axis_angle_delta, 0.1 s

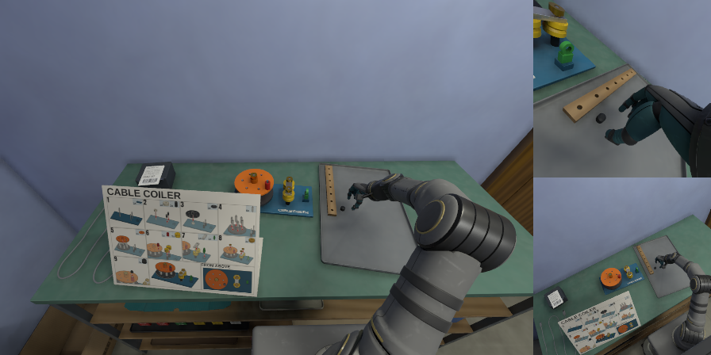R 557 -165 57, 0 17 -99, 100 -1 0, 24, tips 12 14 104, 13 65 106, 5 37 62. Base. Camera 23 157 674, 74 -1 -68, -2 -100 0

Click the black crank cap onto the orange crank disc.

position: 0.3 0.6 -0.8; gripper: 1.7; thumb: 0.1 0.8 -0.1; index: 0.0 -0.9 -0.1; middle: 0.0 0.0 -0.1
base: 0.0 0.0 0.0
